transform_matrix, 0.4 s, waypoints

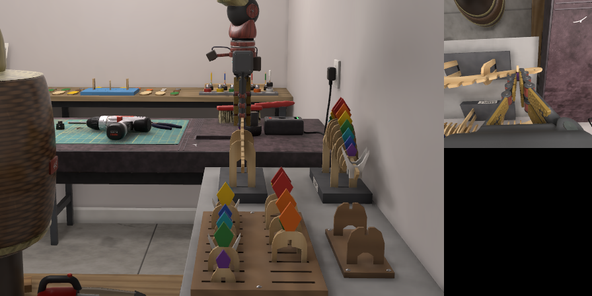R 606 384 128, 0 0 -100, 3 100 0, 5. Camera 527 -1311 382, 2 98 -19, 100 -2 0
matrix: -1.000 0.031 -0.001 0.606 0.031 1.000 -0.001 0.384 0.001 -0.001 -1.000 0.128; gripper: 0.005

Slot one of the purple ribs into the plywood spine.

matrix: -0.999 0.031 -0.003 0.604 0.032 1.000 -0.002 0.381 0.003 -0.002 -1.000 0.128; gripper: 0.000
